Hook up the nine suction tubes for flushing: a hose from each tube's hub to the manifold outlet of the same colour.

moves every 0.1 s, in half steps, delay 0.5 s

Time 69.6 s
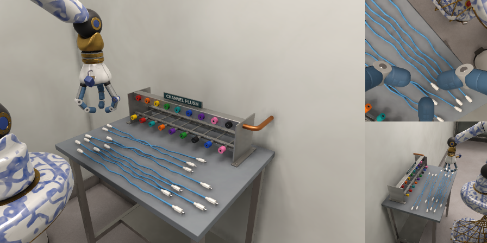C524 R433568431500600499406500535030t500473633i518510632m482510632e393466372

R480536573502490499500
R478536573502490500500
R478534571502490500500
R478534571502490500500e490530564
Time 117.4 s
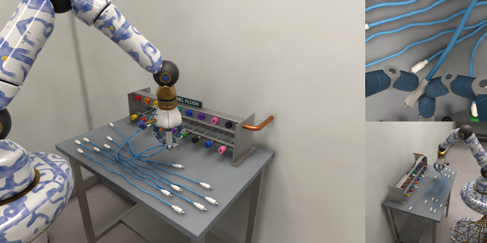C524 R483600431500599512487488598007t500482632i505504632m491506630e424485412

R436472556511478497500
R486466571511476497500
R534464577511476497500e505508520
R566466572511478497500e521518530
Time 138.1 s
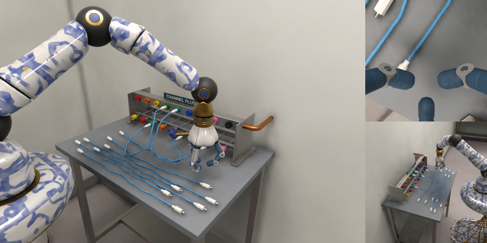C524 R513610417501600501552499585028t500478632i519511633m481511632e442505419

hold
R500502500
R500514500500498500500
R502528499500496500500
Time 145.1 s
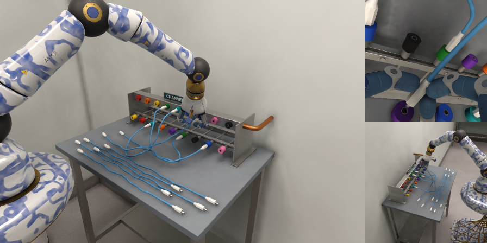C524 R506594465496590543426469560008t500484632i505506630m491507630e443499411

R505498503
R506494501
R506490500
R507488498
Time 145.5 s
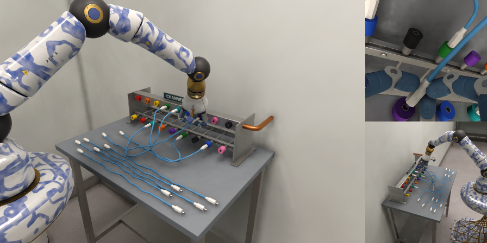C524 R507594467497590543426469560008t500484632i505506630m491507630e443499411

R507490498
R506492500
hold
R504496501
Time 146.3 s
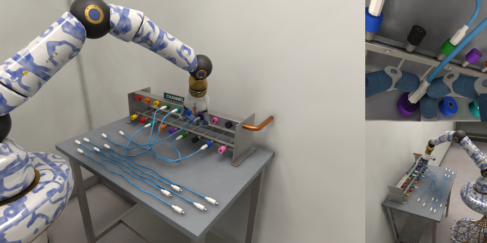C524 R508592467497590543426469560008t500484632i506505631m492508630e443500411

R506494508t500513492i487490489m510490491
R510494511t500517489i482488483m514488486
R511496513
R513498516t500517489i481487482
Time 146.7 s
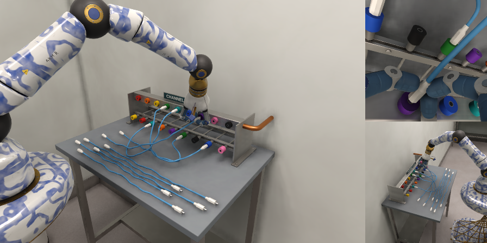C524 R508592467497590543426469560008t500484632i506505631m492508630e443500412

R514498520m512487486
hold
R509498513
R509498513
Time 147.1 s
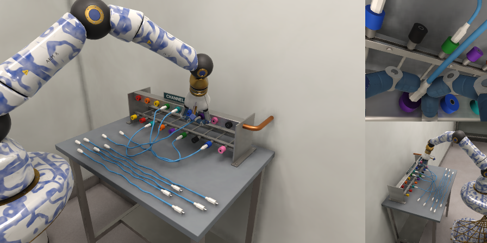C524 R509592467497590542426469560006t500485632i506505631m495508630e443500412

hold
Rt500515490i482488484m511489487
R504498507t500513492i485490488m508490491
R500498502t500511494i487491490m506491493
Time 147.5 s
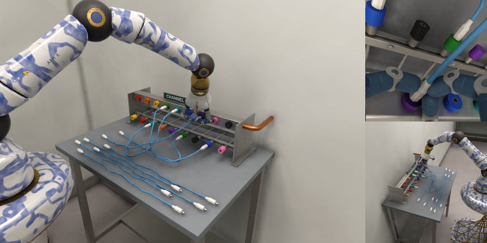C524 R510592468497591542426469560006t500485632i506505631m495508630e444502413

R497498497t500510495i489492492m504492494
R493498494t500509495i491493493m504493495
Rt500509495i492493494m503494495
Rt500508496i493494495m503494496
R497500497t500509495i493493494
hold
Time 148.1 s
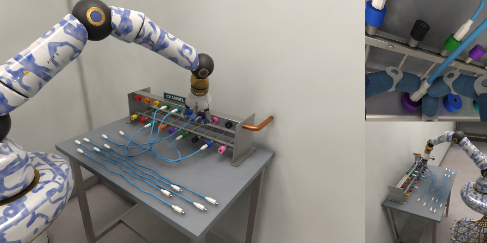C524 R510592468497590543426469560006t500485632i506505631m495508630e444501413

Ri494494495
R497500497t500505497i499497497m501496498
R495500495t500499499i508502500m494500500
R495498495t500494500i514505501m490503501
R496498493t500493500i515506501m490503501
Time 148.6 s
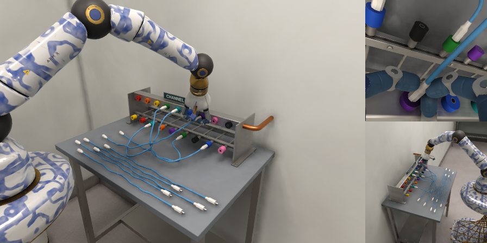C524 R509591468497590543426469560006t500484633i504505632m492508631e443500412

R496496493i511505501m492503501
R492494490t500498500i505502501m497501501
R484486482i501500501
R474476473498500500500t500501500
R451468467496496499500
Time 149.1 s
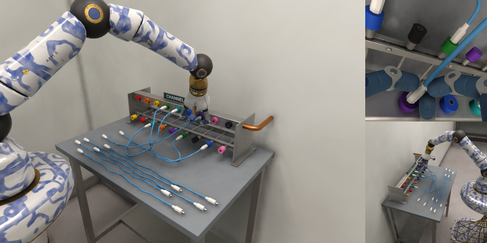C524 R508591467497590543426469560013t500483633i510507631m487508631e443499412

R430468468495492497500
R415482487491488496500
R405500509487486495500
R404518528485484494500
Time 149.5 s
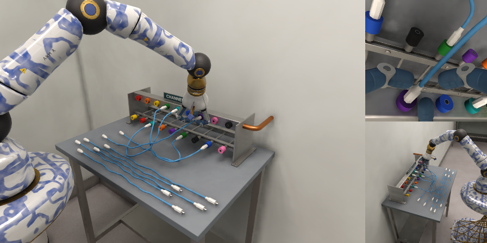C524 R507590464497590543426469560029t500477633i520511633m481511633e441496410

R408526537485484494500e451490529
R411530542486484497500e454498534
R411532544486484497500
R413532542487484495500
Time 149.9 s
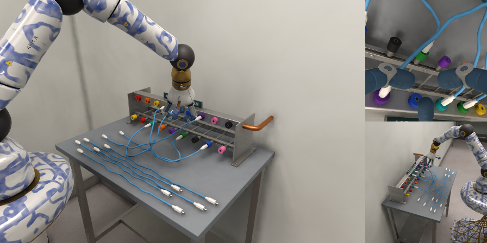C524 R493584458498592539422474557028t500478633i519511633m481511633e430485406

R411530542485484494500
R411530542484486496500
R411532542486486497500
R413532542486486497500
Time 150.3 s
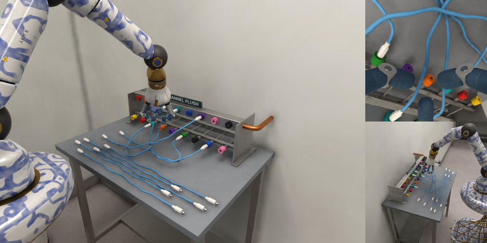C524 R473589465498596529415483550028t500478633i519511633m481511633e419482410

R412532540484486496500e451522546
R411532542484484498500e449526547
R413534542486486499500e451530546
R418536539488488499500
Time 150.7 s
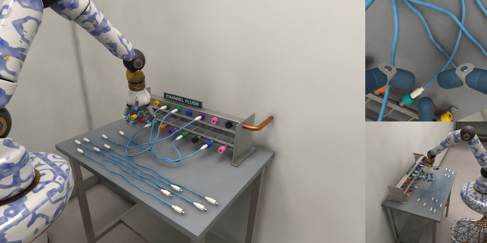C524 R453596474499598519409491542028t500478633i519511633m481511633e411483418

R421538536490490500500
R435534529
R453528521
R475516510
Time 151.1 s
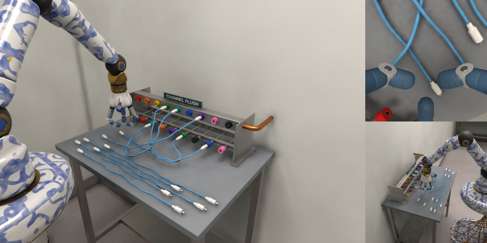C524 R434604483500600508405497532028t500478633i519511633m481511633e400488428

hold
R500500500500500500500
R500498500
hold
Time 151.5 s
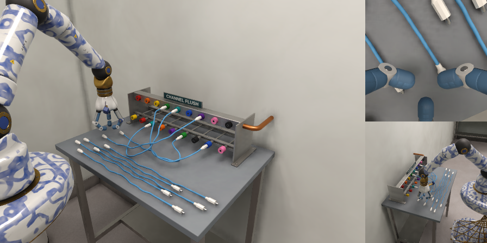C524 R418612491500600500403500525028t500478633i519511633m481511633e392495436

hold
hold
R500514498
R499530498500502500500
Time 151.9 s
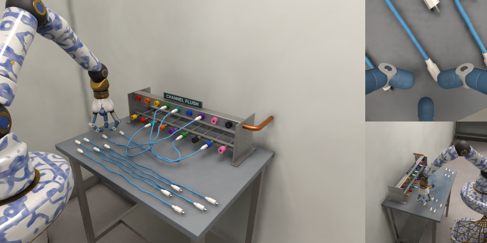C524 R415614492500600500403500525028t500478633i519511633m481511633e391496437

R499540498500504500500
R500540498500504500500
R500532498
R500522500
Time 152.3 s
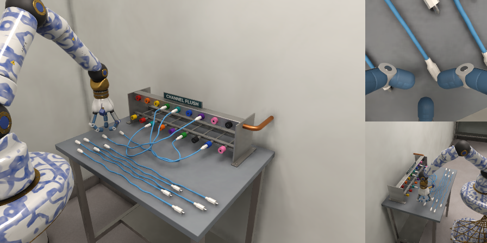C524 R414614492500600500403500525028t500478633i519511633m481511633e391496437

R499512498
hold
Rt500505500i496498500m504498500
hold
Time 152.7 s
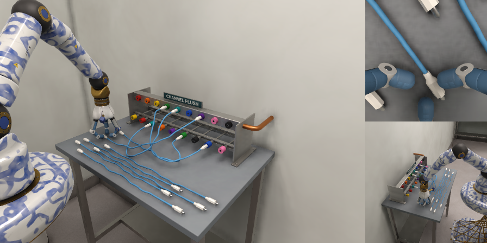C524 R414622492500600500404500528028t500478633i519511633m481511633e392500440

Ri496498500m504498500
Rt500503500i496498500m504498500
Rt500503500i500500501m504498500
Rt500503500m499501500
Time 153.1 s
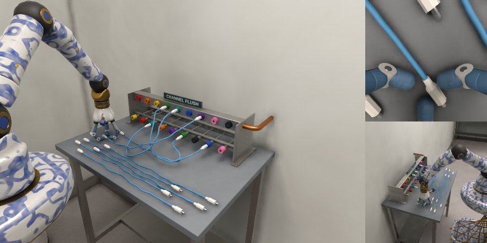C524 R414624492500600500404500528027t500479632i518510632m481510632e392501441

Rt500499500i499499500m501500500
Rt500501499i495497498m504498498
Rt500503497i493496496m507496496
Ri493496496
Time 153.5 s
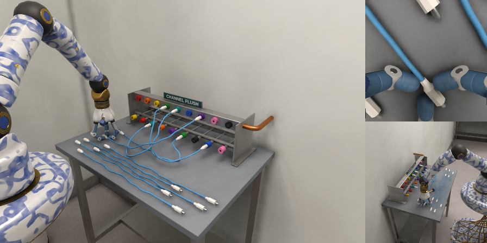C524 R414624492500600500404500528017t500484632i514508632m485508632e392501441

hold
Rt500503499
hold
hold
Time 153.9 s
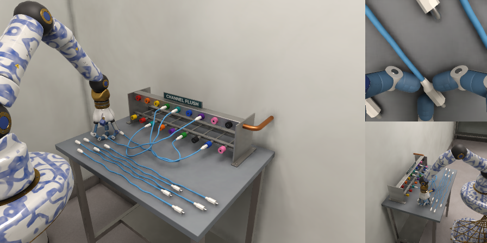C524 R414624492500600500404500528015t500485632i514508632m486507632e392501441

Rt500504498i492496495m507498496
Ri491495495m508498496
hold
Rt500504498
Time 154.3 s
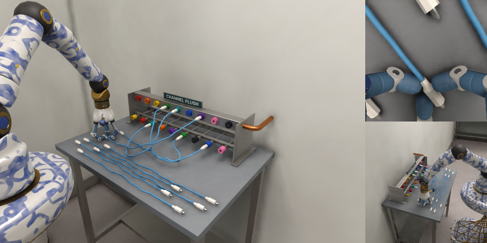C524 R414624492500600500404500528013t500486631i514507632m487505631e392502441

Rm507498496
hold
R502498500
R504482501m507498497e494490492
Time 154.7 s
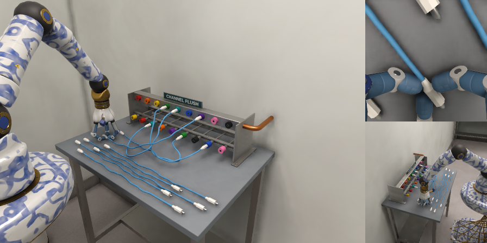C524 R414624492500600500404500527011t500487631i514507632m488505631e392502441

R509460498502502500500e494478484
R526444486502510500500
R549440471502520499500
R546452448503528497500i490495495
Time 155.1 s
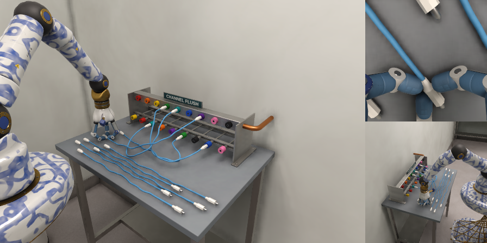C524 R414624492500600500404500527011t500488631i514507632m488504630e392501441

R531464425503534497500
R516474413505536497500
R510480412505536497500t500504498
R510482410505538497500
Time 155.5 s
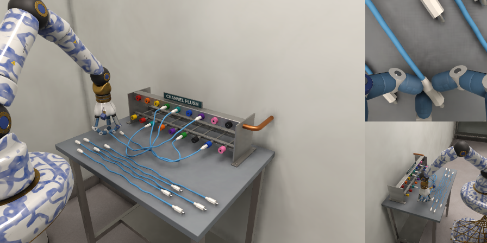C524 R418615490500600501405500532010t500488631i514507632m489504631e392497438

R514482411504538499500
R524482413504536499500m507499497
R536480420504536499500e502472449
R549478428506538500500e507478456
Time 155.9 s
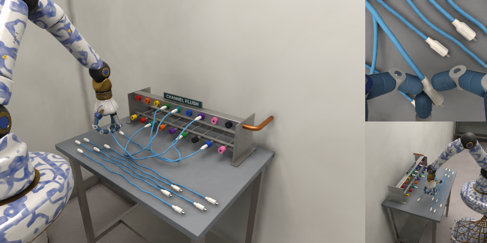C524 R424608473503600505417500555010t500488631i514507633m489503631e393486427

R560480441506538500500e517484467
R573490471506536500500
R581500504506536500500
R578510536506536500500
